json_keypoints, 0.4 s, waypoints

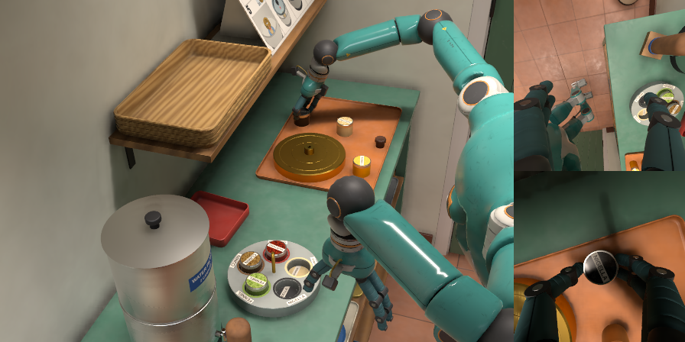R 559 -560 46, 31 -14 -94, -44 -90 -1, 42, tips 0 -29 145, 12 30 146, -12 30 146. L 384 338 227, 0 0 -100, 92 -40 0, 126, tips 0 75 145, 12 -74 147, -12 -74 147. Camera 372 1083 1087, 16 -78 -61, -99 -16 -6
{"right": {"points": [521.0, -542.6, 158.7, 572.4, -532.0, 46.5, 545.3, -587.5, 45.8], "thumb": [0.0, -29.1, 144.8], "index": [11.5, 29.7, 146.2], "middle": [-11.5, 29.8, 146.0]}, "left": {"points": [383.7, 337.6, 347.1, 450.6, 308.1, 227.1, 316.9, 367.0, 227.1], "thumb": [0.0, 75.1, 145.4], "index": [11.5, -74.0, 146.6], "middle": [-11.5, -74.0, 146.6]}}

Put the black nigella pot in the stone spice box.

{"right": {"points": [517.3, -526.8, 186.0, 565.5, -522.7, 73.7, 544.9, -565.0, 73.2], "thumb": [0.0, -14.9, 140.7], "index": [11.5, 18.0, 143.4], "middle": [-11.5, 18.0, 143.1]}, "left": {"points": [383.7, 337.5, 347.2, 450.6, 307.9, 227.2, 316.9, 366.8, 227.2]}}
